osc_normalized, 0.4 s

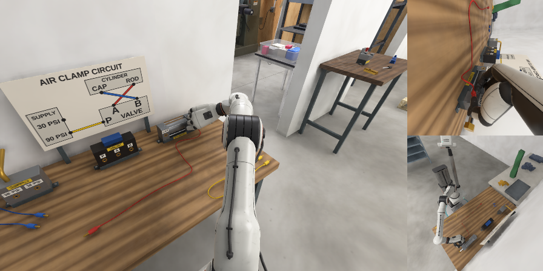R 760 -352 930, 79 2 -61, -2 100 1, 0, tips 25 51 154, 27 80 156, 9 64 89, -14 61 80, -31 59 72. Base. Camera 10 104 1559, 63 -45 -63, -58 -81 0

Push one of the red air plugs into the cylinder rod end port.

[0.022, 0.001, 0.002, 0.000, 0.000, 0.000, 1.00, 0.000, 0.000, 0.000, 0.000, 0.000, 0.000, 0.000, 0.000, 0.000, 0.000, 0.000, 0.000, 0.000, 0.000, 0.000, -0.002, 0.000, 0.000]
